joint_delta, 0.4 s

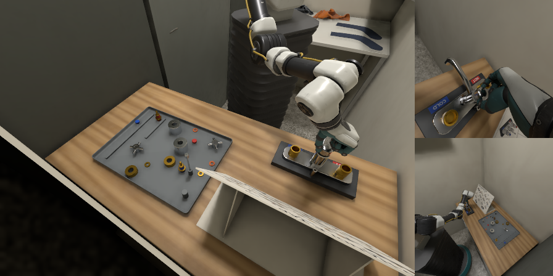R joints 46 7 61 39 -91 -61, 609 -198 120, 0 1 -100, 45 89 1, 16, tips 12 26 125, 18 68 125, 6 45 69, -10 42 62, -22 41 56. Torso joints 448. Base. Camera 808 -639 589, -61 20 -76, 36 93 -4

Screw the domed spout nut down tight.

R500500501499500501507t505495500i496505500m500500499r500500500l501500499 B500500500
